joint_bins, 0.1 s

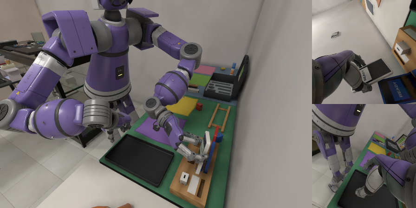R joints 25 54 -18 124 92 -92 -58, 260 -192 917, -17 -4 -99, -25 97 0, 64, tips 15 8 124, 24 86 126, 6 87 125, -10 41 66. L joints 95 2 -116 89 -12 -80 43, 574 -93 977, 86 42 -28, -47 87 -16, 58, tips 14 -9 125, 24 -81 125, 7 -82 125, -10 -43 56. Torso joints 481. Base. Camera 678 -409 1351, -57 61 -55, 74 67 -2

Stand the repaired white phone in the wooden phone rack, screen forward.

128 128 128 128 128 128 128 170 128 128 128 128 128 128 128 128 128 128 128 128 124 126 125 116 120 146 124 115 128 128 128 128 128 128 128 128 128 128 128 128 128 128 128 128
